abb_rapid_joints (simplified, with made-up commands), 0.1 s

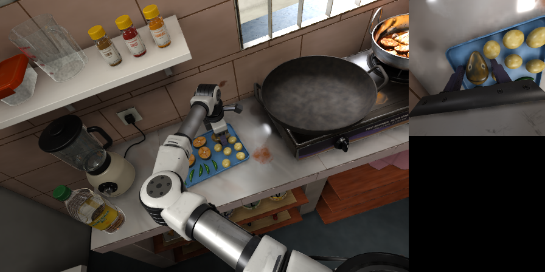R joints -46 87 99 80 91 81 55, 827 68 667, -1 0 -100, -100 -3 1, 61. Torso joints 490. Base. Camera 288 102 1382, 62 3 -78, -25 -94 -24
MoveAbsJ [-46.4,87.3,98.8,79.8,90.8,81.0,54.7], v10, fine, tool0;
g_MoveTo 60.8;
Set_torso [490.4];
Set_base [0.0,0.0,0.0];

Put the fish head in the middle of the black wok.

MoveAbsJ [-46.2,87.6,98.8,79.8,90.8,81.4,54.5], v20, fine, tool0;
g_MoveTo 45.8;
